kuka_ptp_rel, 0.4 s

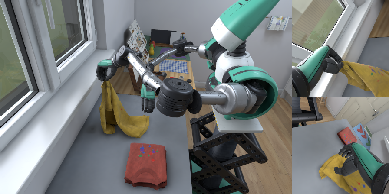R joints 79 49 -85 109 103 -58 -60, 413 -54 114, 10 3 -99, -32 95 0, 47, tips 15 16 124, 21 78 125, 4 78 125, -12 79 122, -28 81 109. L joints 108 30 -93 90 67 -52 33, 627 -2 307, 26 0 -97, -79 58 -21, 0, tips 15 -44 121, 16 -58 126, 5 -57 126, -12 -50 122, -28 -52 109. Torso joints 235. Base. Camera 356 834 783, 7 -83 -56, -99 -11 4

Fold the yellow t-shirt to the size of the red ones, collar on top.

R: PTP_REL {A1 0.90, A2 -9.20, A3 -2.72, A4 -5.17, A5 -6.79, A6 5.44, A7 13.65}
R: GRIP(47.5)
